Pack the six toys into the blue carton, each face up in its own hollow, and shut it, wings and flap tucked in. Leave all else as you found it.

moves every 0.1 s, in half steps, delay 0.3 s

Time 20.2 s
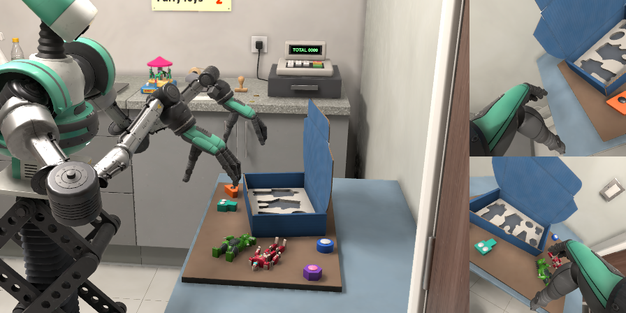C519 R488620567500600500600500496096t515488623i521606624m504606625r487607622l472604602e428600494 L509627670500600500400500504096t515512623i521394624m504394625r487393622l472396602e421630693

hold
Lm500502500
Li498500500m500519499r500511501l500502501
Li496500500m500544485r500542494l502524507
Li495500500m502554462r502563467l506554496
Lm502539457r503549448l507560468
Li498500500m502516470l505537455
Ll501510466
Lm500501494l500500486
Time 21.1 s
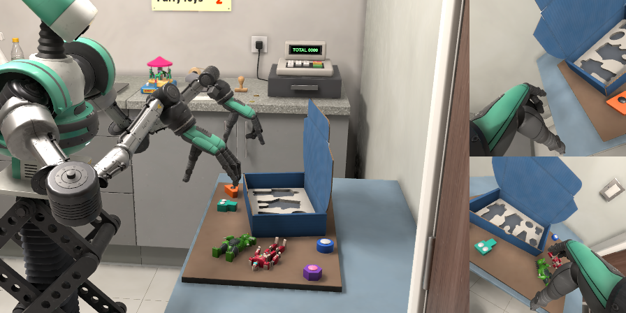C519 R488620567500600500600500496096t515488623i521606624m504606625r487607622l472604602e428600494 L509627670500600500400500504073t515512623i516395624m506452590r489458589l477452596e421630693

Lm500500496r500500498l500498495
Rm500498500 Lm500500497r500499496l500499497
Ri498500500m500481499r500489501l500498501
Ri496500500m500456485r500458494l502476507 Lr500500498
Ri495500500m502446462r502437467l506446496 Lr500500499
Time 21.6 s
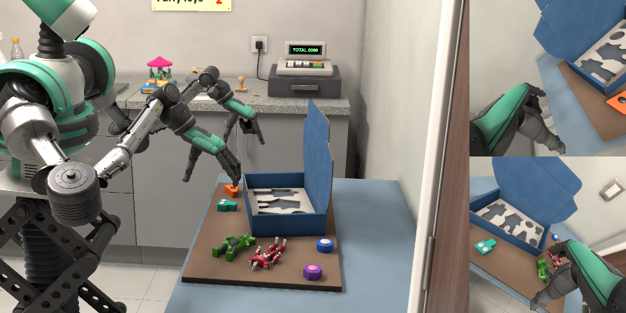C519 R488620567500600500600500496096t515488623i521606624m504606625r487607622l472604602e428600494 L509627670500600500400500504072t515512623i515394624m506456575r490460569l479461561e421630693

Rm502461457r503451448l507440468
Ri498500500m502484470l505463455
Rl501490466
Rm500499494l500500486
Ri500499500m500500496r500501495l500501494
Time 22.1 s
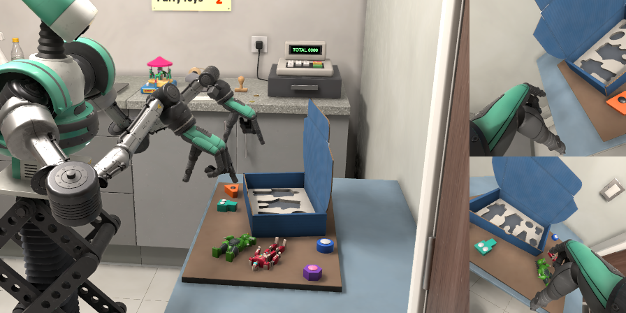C519 R488620567500600500600500496072t515488623i516604624m506545585r490540580l478541585e428600494 L509627670500600500400500504072t515512623i515394624m506456574r490460566l478461560e421630693

R506502499500502500500t500506501i500494501m500500497 L497502495502504500500t500494502i500505502
R519508495500504500500t500511501i500489501 L490506488504512501500t500489502i500511502
R538516490502508500500t500512501i500486501r500500499 L480510475506522501500t500489501i500511501
R559524485504514499500t500513500i500486500 L469516463510534502500i500505500
R578532480504518499500t500511500i500494500 L463522450512546500500i500503499
